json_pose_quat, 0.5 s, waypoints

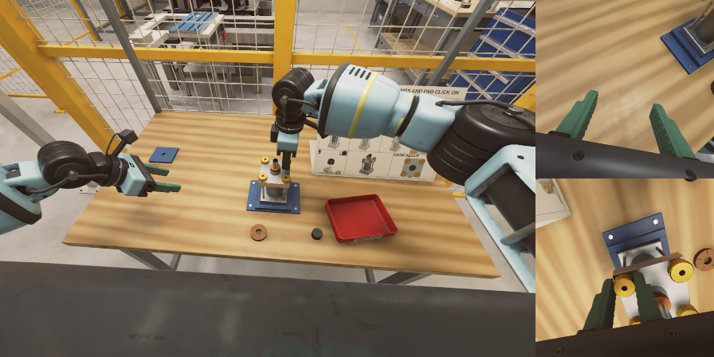R 528 -27 142, -1 0 -100, -99 11 0, 24. L 455 295 125, 45 -45 -77, -71 -71 0, 64. Base. Camera 133 4 558, 62 3 -78, 6 -100 0
{"right": {"position": [0.528, -0.027, 0.142], "rotation": [0.003, 0.668, -0.744, -0.001], "gripper": 0.024}, "left": {"position": [0.455, 0.295, 0.125], "rotation": [0.132, 0.869, -0.360, 0.314], "gripper": 0.064}, "base": [0.000, 0.000, 0.000]}

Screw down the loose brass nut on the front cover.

{"right": {"position": [0.528, -0.027, 0.143], "rotation": [0.002, 0.667, -0.745, -0.001], "gripper": 0.039}, "left": {"position": [0.456, 0.295, 0.125], "rotation": [0.131, 0.867, -0.360, 0.319]}}
